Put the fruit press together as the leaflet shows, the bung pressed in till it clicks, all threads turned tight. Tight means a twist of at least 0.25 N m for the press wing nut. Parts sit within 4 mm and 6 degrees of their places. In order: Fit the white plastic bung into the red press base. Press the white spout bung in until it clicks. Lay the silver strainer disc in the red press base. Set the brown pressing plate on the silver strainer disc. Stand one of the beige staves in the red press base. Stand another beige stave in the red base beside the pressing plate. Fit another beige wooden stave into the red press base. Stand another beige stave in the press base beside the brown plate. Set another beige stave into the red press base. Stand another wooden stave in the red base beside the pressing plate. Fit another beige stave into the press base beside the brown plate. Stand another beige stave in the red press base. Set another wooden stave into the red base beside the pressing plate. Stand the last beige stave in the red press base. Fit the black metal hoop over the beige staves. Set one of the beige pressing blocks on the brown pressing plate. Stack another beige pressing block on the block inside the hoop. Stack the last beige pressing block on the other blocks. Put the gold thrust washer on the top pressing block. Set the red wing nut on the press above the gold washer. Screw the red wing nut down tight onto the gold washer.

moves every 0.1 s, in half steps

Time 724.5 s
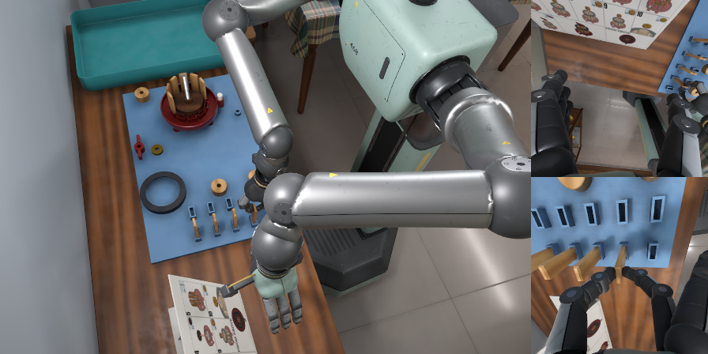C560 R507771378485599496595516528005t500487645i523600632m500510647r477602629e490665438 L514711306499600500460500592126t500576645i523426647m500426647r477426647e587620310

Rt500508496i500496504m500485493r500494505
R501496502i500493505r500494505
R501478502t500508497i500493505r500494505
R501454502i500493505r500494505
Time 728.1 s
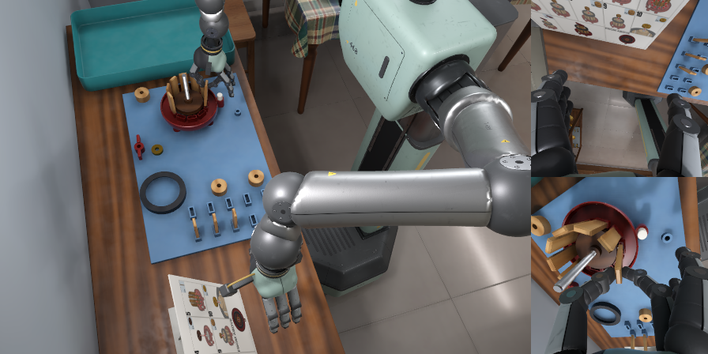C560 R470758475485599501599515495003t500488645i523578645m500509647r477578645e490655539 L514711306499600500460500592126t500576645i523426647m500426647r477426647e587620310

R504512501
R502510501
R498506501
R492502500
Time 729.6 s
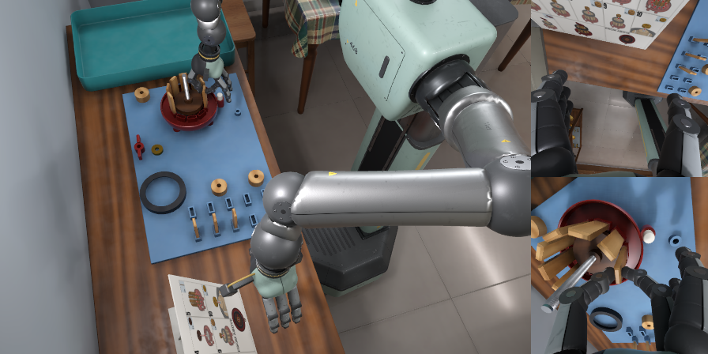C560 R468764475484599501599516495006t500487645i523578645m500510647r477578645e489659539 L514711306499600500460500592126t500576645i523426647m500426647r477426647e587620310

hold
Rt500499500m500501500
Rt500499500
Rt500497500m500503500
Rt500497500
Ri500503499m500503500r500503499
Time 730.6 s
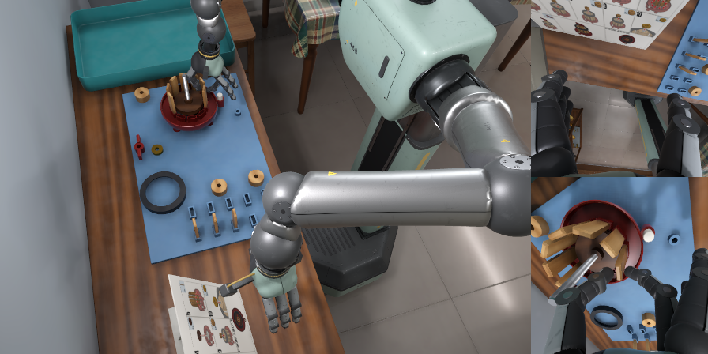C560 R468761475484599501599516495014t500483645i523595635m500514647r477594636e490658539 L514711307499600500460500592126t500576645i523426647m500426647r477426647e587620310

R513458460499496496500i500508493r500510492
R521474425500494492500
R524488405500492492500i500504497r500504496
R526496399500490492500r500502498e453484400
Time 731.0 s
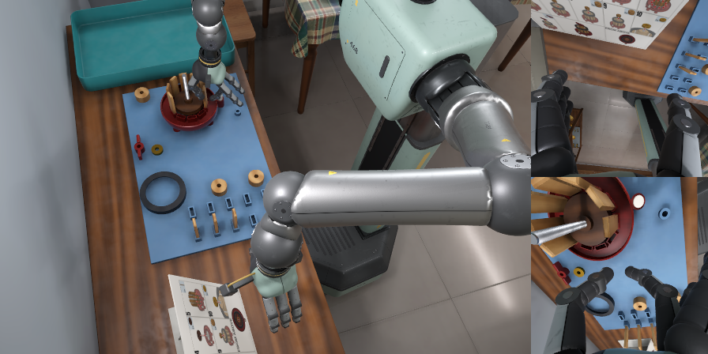C560 R472756459489599500599511500015t500483645i523602629m500515647r477598633e483655528 L514711306499600500460500592126t500576645i523426647m500426647r477426647e587620310

R526498399500490492500e459488395
R525496401500490492500t500499500m500501500e466492397
R529496402498490491500r500505495e474500397
R527496402498490491500r500506495e481502403
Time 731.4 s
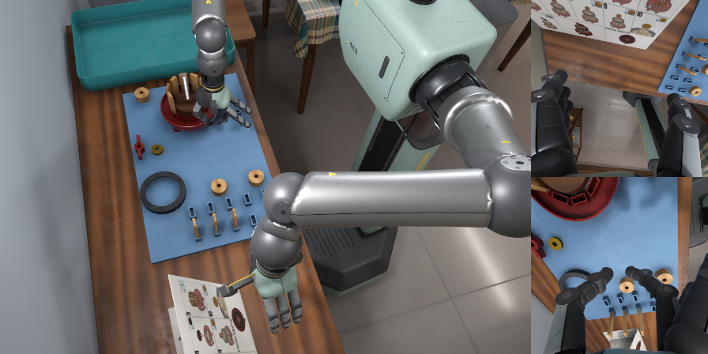C560 R478756437496600500600504508016t500482645i523603629m500516647r477597634e476653505 L514711306499600500460500592126t500576645i523426647m500426647r477426647e587620310

R525498403500492492500t500499500m500501500e487504399
R525498401500492492500r500504496e492502400
R525498401500490492500r500502498
R525498403500490492500
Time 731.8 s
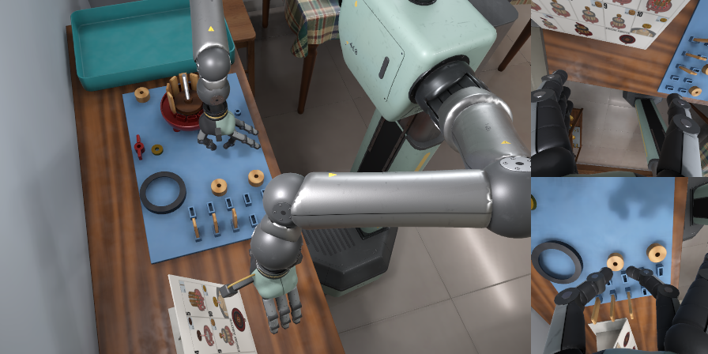C560 R483756415502600501599498514017t500482645i523603629m500516647r477602630e475653484 L514711306499600500460500592126t500576645i523426647m500426647r477426647e587620310

R525498401500490492500t500499500m500501500
R527498404500490492500
R525498403500490494500
R525496403500490494500
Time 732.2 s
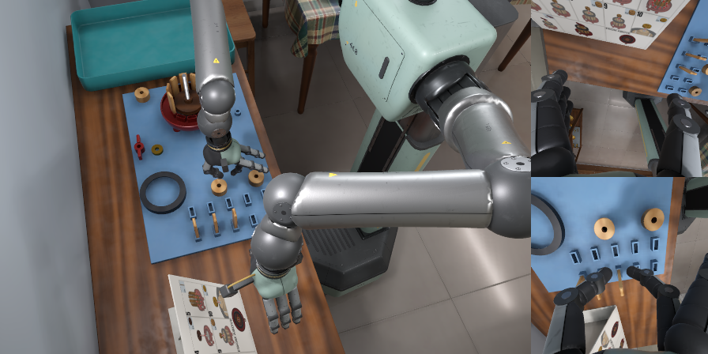C560 R489755393508600502597492522019t500481645i523603629m500517647r477602630e478655462 L514711306499600500460500592126t500576645i523426647m500426647r477426647e587620310

R524498405500492492500t500499500m500501500
R523504409500492492500e546512401
R519526431500492494500e541520420
R512546456
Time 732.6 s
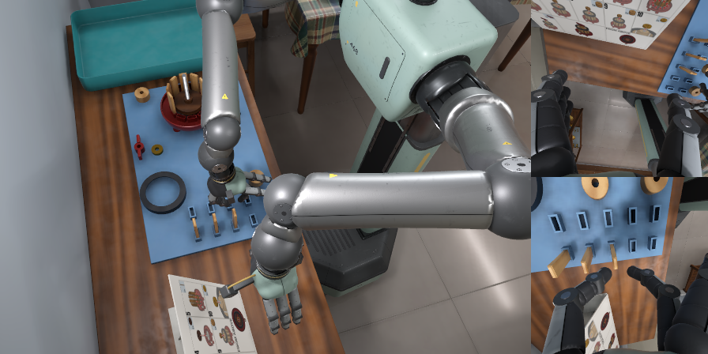C560 R494759375514599504595486527020t500480645i523603629m500518647r477602630e487658443 L514711306499600500460500592126t500576645i523426647m500426647r477426647e587619310

R505536483
hold
R501498504
hold
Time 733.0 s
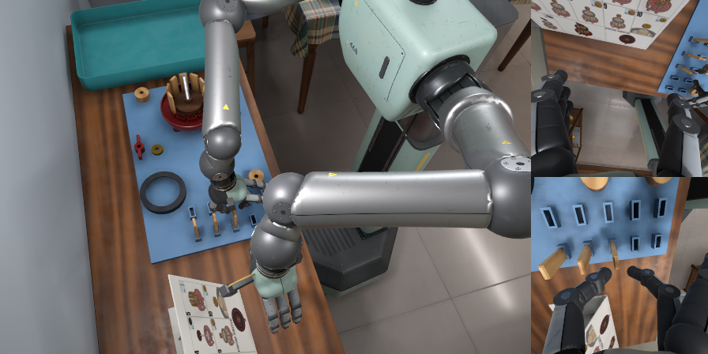C560 R494762374513599503595486527020t500480645i523603629m500518647r477602630e489662440 L514711306499600500460500592126t500576645i523426647m500426647r477426647e587619310

hold
hold
hold
R501500504
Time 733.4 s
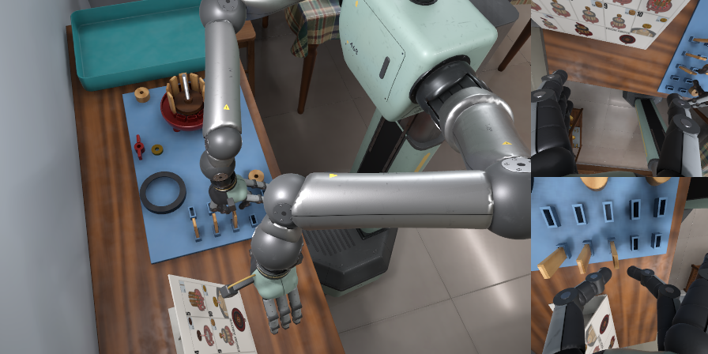C560 R494762374513599503595486527020t500480645i523603629m500518647r477602630e489662440 L514711306499600500460500592126t500576645i523426647m500426647r477426647e587619310

hold
R501498504
hold
hold
R501516502502498501500
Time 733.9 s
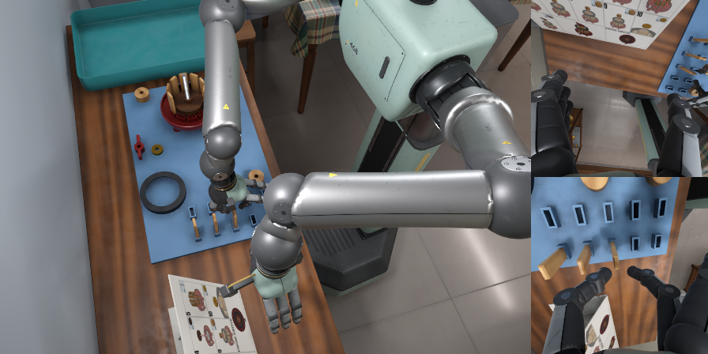C560 R494762374513599503595486527020t500480645i523603629m500518647r477602630e489662440 L514711306499600500460500592126t500576645i523426647m500426647r477426647e587619310

R501534502504496501500t500503500m500497500
R501540502t500506500m500494500
R501536502m500494500
R501522504t500506500m500494500
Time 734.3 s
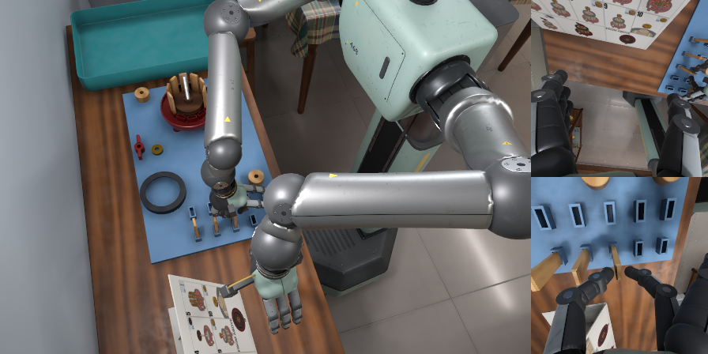C560 R494770374513599506595486529012t500484645i523603629m500514647r477602630e491666437 L514711306499600500460500592126t500576645i523426647m500426647r477426647e587619310

Rt500506500m500493500
Rt500506500m500494500
Rt500502499m500497498
Rt500504498i500499501m500492496r500499501
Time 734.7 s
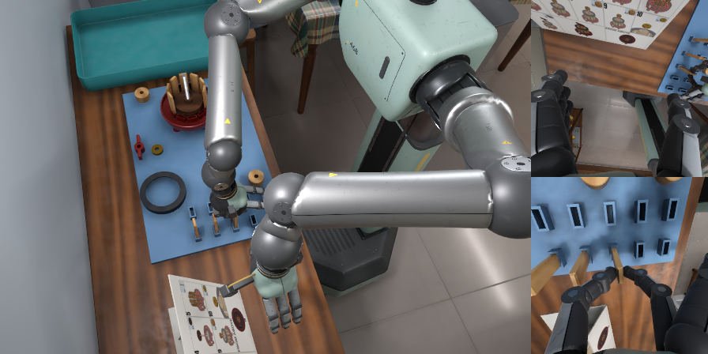C560 R494771374513599505595486529005t500488646i523603629m500510648r477602630e491667437 L514711306499600500460500592126t500576645i523426647m500426647r477426647e587619310

Rt500507496i500496504m500487493r500494505
Rt500509496i500494505m500486494
R501494504i500493506r500494505
R501476504i500494505m500486494r500494505
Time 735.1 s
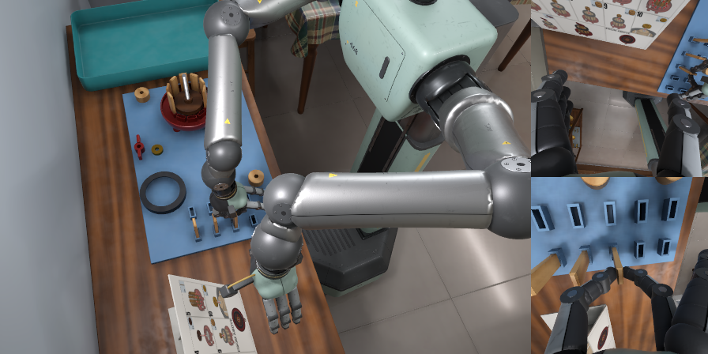C560 R494771374513599505595486529003t500489645i523597634m500509647r477597634e491667437 L514711306499600500460500592126t500576645i523426647m500426647r477426647e587619310

R501454502i500494505r500493505
R501434504i500494504r500493505
R499420510500498500500
R487426534500490500500i500496502r500495503
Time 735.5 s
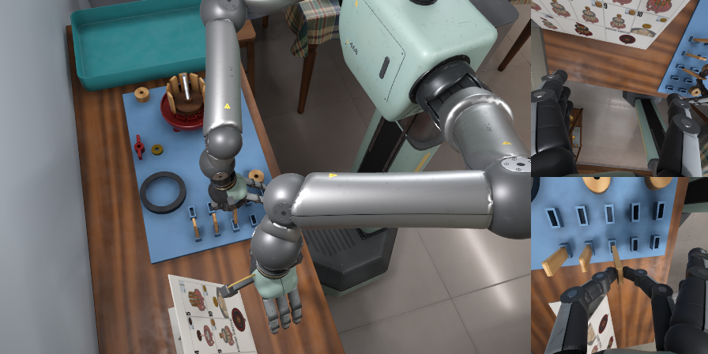C560 R493758374513599505595486529003t500489645i523590639m500509647r477589640e489659440 L514711306499600500460500592126t500576645i523426647m500426647r477426647e587619310

R473446561500482500500i500495503
R462468583501478498500i500494503
R456484592501476498500i500494503r500497502
R455492595500474500500e474474570
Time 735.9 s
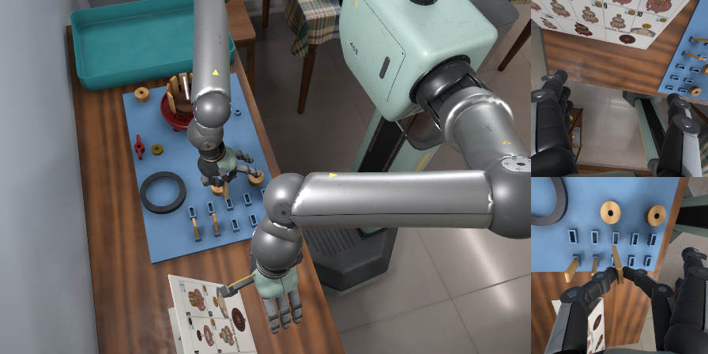C560 R485750390512599507589486543003t500489645i523583643m500509647r477585642e482651454 L514711306499600500460500592126t500576645i523426647m500426647r477426647e587619310

R455494593500472500500i500495502
R458492592500472500500i500495502r500500499
R458492592500474500500
R455492593500474500500r500500499
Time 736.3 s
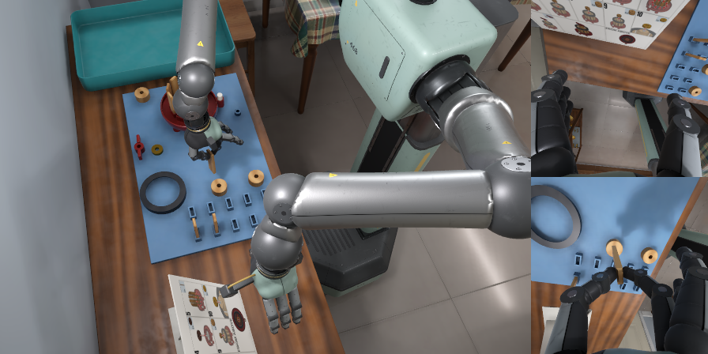C560 R476749410511599509578486561003t500489645i523578645m500509647r477583643e478646470 L514711306499600500460500592126t500576645i523426647m500426647r477426647e587620310

R455492593500472500500r500496502
R455492595500472500500r500494503e499478564
R455492593500474500500
R455492593502474501500
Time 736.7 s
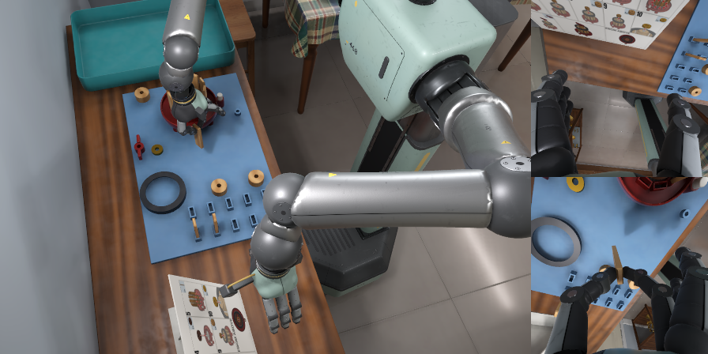C560 R465748430509599511564486575003t500489645i523578645m500509647r477579645e477642486 L514711306499600500460500592126t500576645i523426647m500426647r477426647e587620310

R458494592502474501500
R456492592500474500500
R456492592500474500500
R455496593500472500500
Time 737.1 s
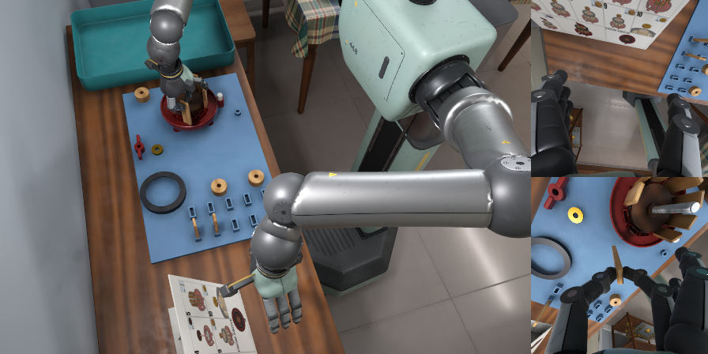C560 R455746449507599512548486587003t500489645i523578645m500509647r477578645e478639500 L514711306499600500460500592126t500576645i523426647m500426647r477426647e587620310

R459506588500474500500e505514555
R472528563499482502500
R487548532502492501500e491540510
R495536511502496501500
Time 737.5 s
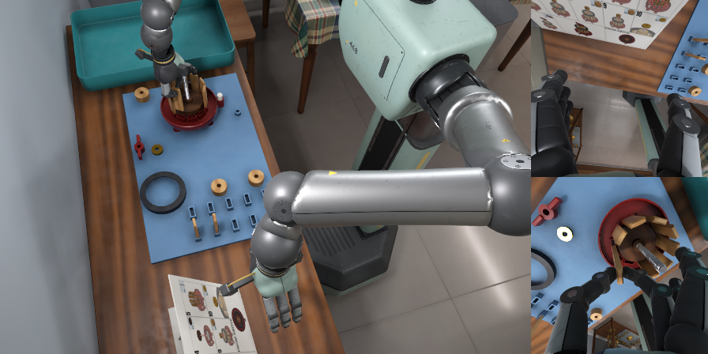C560 R449752463506599513536486592003t500489645i523578645m500509647r477578645e479644508 L514711307499600500460500592126t500576645i523426647m500426647r477426647e587620310

hold
hold
hold
R503498503
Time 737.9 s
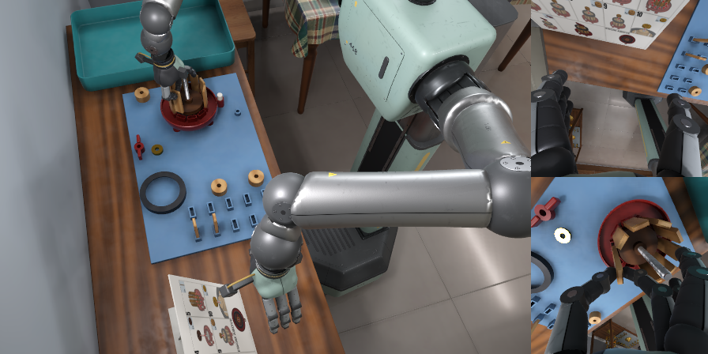C560 R448754462505599513535486593003t500489645i523578645m500509647r477578645e478645508 L514711306499600500460500592126t500576645i523426647m500426647r477426647e587620310

hold
R502506501
R502520501
R502526501
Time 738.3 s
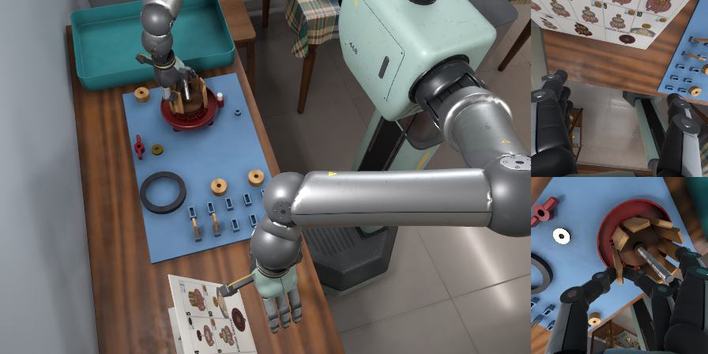C560 R448756463505599513535486593003t500489645i523578645m500509647r477578645e478647508 L514711306499600500460500592126t500576645i523426647m500426647r477426647e587620310

R502520501e494522498
R501514502e496520501
R501514502e496522501
R504520501e495524496
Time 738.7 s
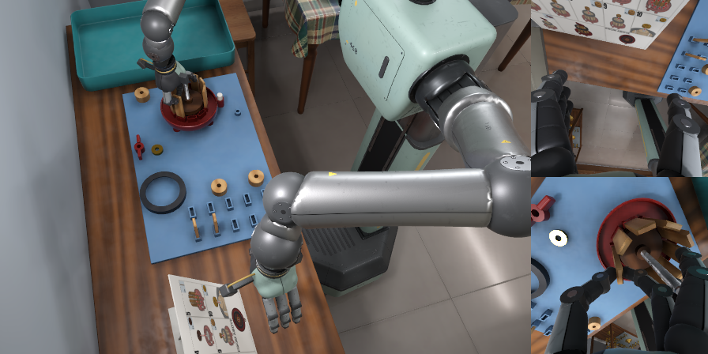C560 R448760463505599513535486593003t500489645i523578645m500509647r477578645e477651508 L514711306499600500460500592126t500576645i523426647m500426647r477426647e587620310

R504524501
R501520502
R502510501
hold
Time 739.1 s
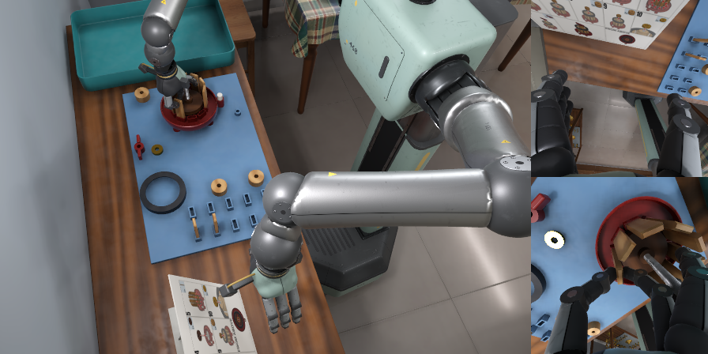C560 R448764463505599513535486593003t500489645i523578645m500509647r477578645e476654508 L514711306499600500460500592126t500576645i523426647m500426647r477426647e587620310

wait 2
Rt500504498m500493497
Rt500501500m500499500
Rt500499500m500501500
hold
R501500502t500499500m500500499
Rt500498500m500501500
Rt500495500m500504500
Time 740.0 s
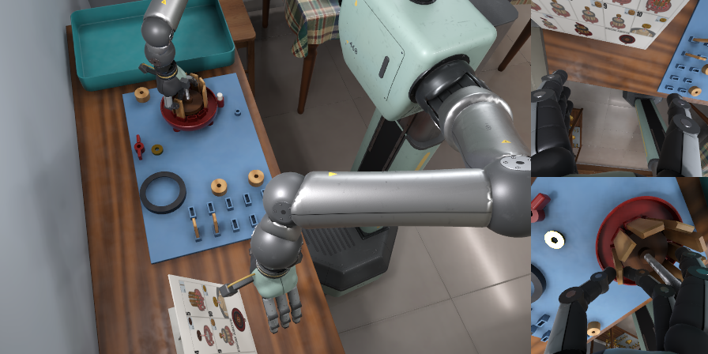C560 R448764463505599513535486593008t500486645i523578645m500512647r477578645e476654508 L514711306499600500460500592126t500576645i523426647m500426647r477426647e587620310

hold
Rt500498500i500508496r500508496
Ri500514493r500514492
R502486501i500514492r500514492
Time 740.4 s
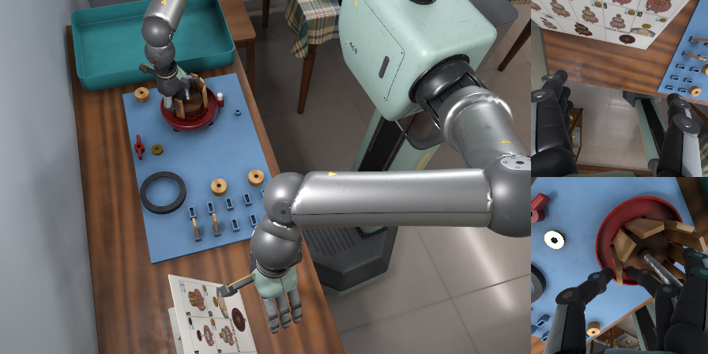C560 R448764463505599513535486593014t500483645i523588640m500515647r477587640e476654508 L514711306499600500460500592126t500576645i523426647m500426647r477426647e587620310

R502464501i500513491r500513491
R502436499i500512491r500511492
R506414493r500509493
R514426471498508501500i500506496r500506495
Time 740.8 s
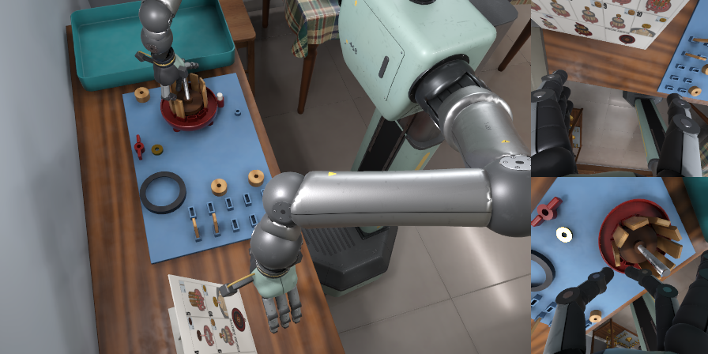C560 R449750461505599513536487592014t500483645i523601631m500515647r477600631e478648510 L514711307499600500460500592126t500576645i523426647m500426647r477426647e587620310

R526460437493520502500
R533492412493526502500t500499500m500501500
R536508402493528502500e487508442
R536512402493528504500i500502498
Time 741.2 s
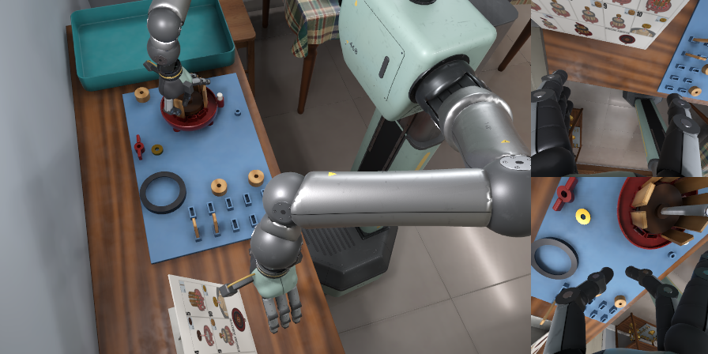C560 R456748442504600507553492584016t500483645i523601631m500516647r477602629e477647502 L514711306499600500460500592126t500576645i523426647m500426647r477426647e587620310

R537514402492528506500i500502498
R537514404490528506500m500501500
R536514406490528506500
R534512406492530506500t500499500
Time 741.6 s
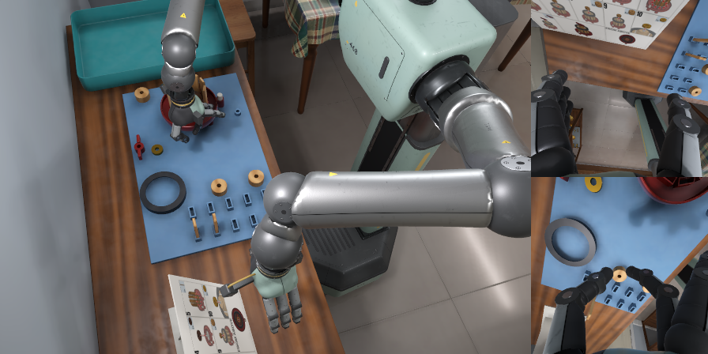C560 R463752421500600501570499571017t500482645i523601631m500517647r477602629e475651490 L514711306499600500460500592126t500576645i523426647m500426647r477426647e587620310

R535514404494528507500
R537514402494528507500m500501500e505516416
R537514402494528507500
R537512404493528509500t500499500
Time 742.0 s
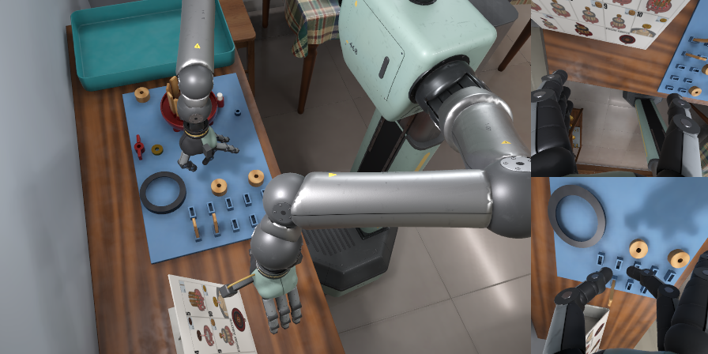C560 R471755399495600497584506555018t500482645i523601631m500517647r477602629e476655472 L514711306499600500460500592126t500576645i523426647m500426647r477426647e587620310

R536514406493528509500
R534512408493528509500m500501500
R536514406496528507500
R534518414496526507500
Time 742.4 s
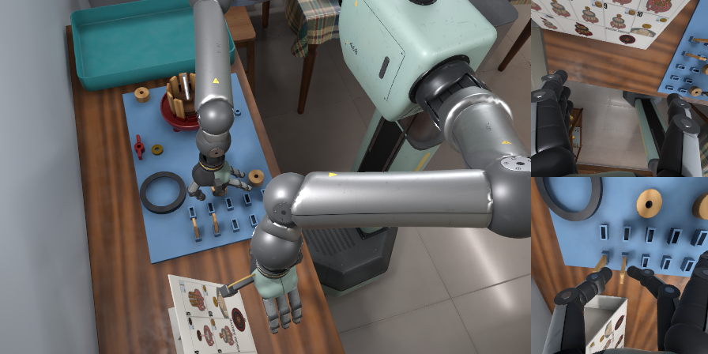C560 R478758378489599496593512536020t500481645i523601631m500518647r477602629e482660452 L514711306499600500460500592126t500576645i523426647m500426647r477426647e587620310

R528528429498522508500
R517524455498514506500
R509512484
hold
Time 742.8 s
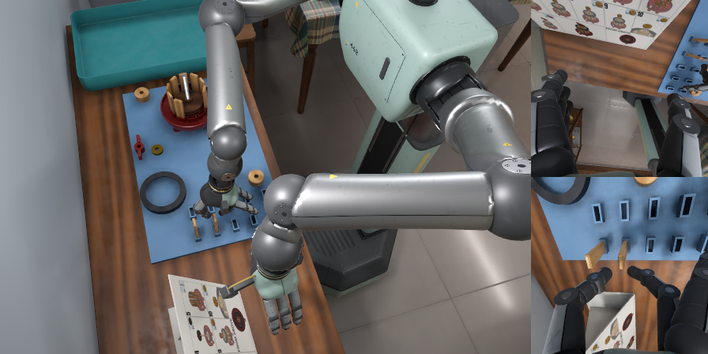C560 R481763370485599496595515528020t500481645i523601631m500518647r477602629e488665441 L514711306499600500460500592126t500576645i523426647m500426647r477426647e587620310

R500498506498500499500
hold
R501506502
R501524502
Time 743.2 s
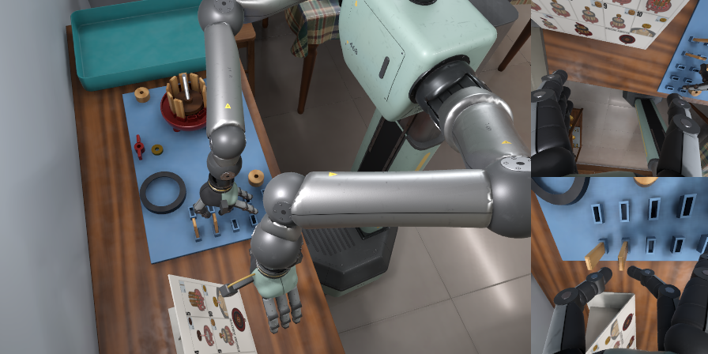C560 R481764370485599496595515527020t500481645i523601631m500518647r477602629e488665441 L514711306499600500460500592126t500576645i523426647m500426647r477426647e587620310

R499536504t500505500i500502498m500495500
R501538504t500506500m500494500
R501528504t500506499m500494499
Rt500506499m500493499
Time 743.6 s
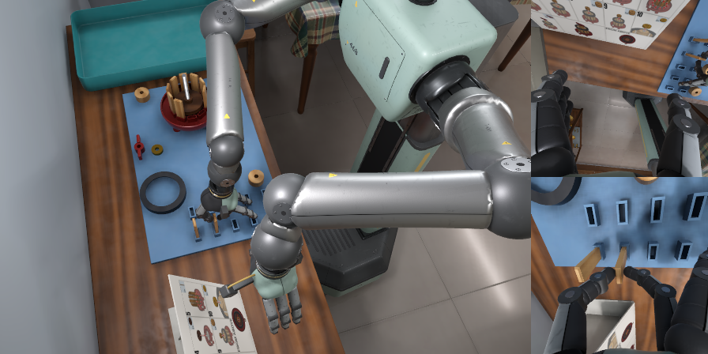C560 R481771370485599496595515527009t500486645i523600631m500513647r477602629e488670441 L514711306499600500460500592126t500576645i523426647m500426647r477426647e587620310

R501500502499500502500t500506500m500494500
Rm500498500
Rt500502499i500502498m500496498r500500501
Rt500504497i500499500m500490495r500496503
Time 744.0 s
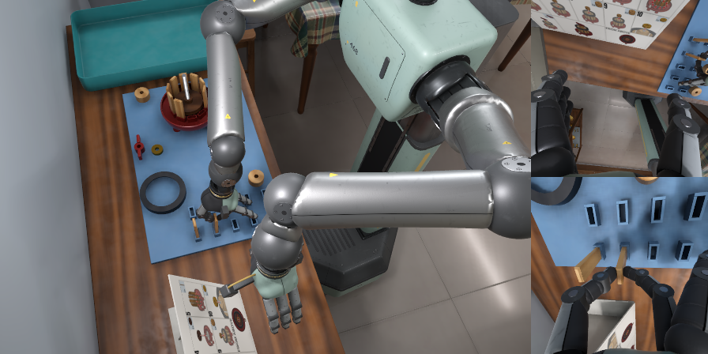C560 R481771370485599496595516527005t500488645i523600632m500511647r477603629e488670440 L514711306499600500460500592126t500576645i523426647m500426647r477426647e587620310

Rt500507496i500496503m500485493r500494505
Ri500494504m500487494r500491507
R501486502t500508497i500495503m500487495r500494504e502488492
R501466502i500498502r500497502
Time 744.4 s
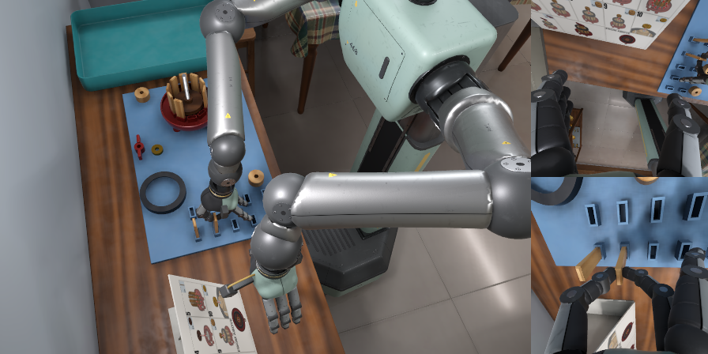C560 R481769370485599496595516527004t500488645i523589640m500510646r477589640e488669440 L514711306499600500460500592126t500576645i523426647m500426647r477426647e587620310

R500440508500502500500
R499420520500506500500i500501499r500501499e491444516
R495420542500512500500e488426530
R491438570500518500500i500498501m500487494e480430550
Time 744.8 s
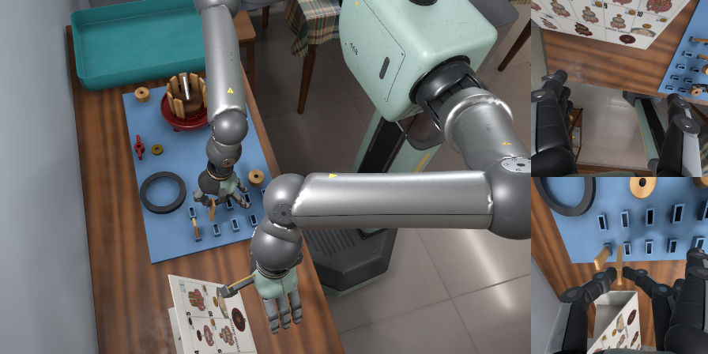C560 R480754376484599497596516521003t500489645i523589640m500510647r477584643e486657445 L514711306499600500460500592126t500576645i523426647m500426647r477426647e587620310

R489464592501526498500i500496502e473454567
R487484600501528498500e471476573
R486496602501528498500i500495503e478474571
R486496604500530500500i500495502e482474574
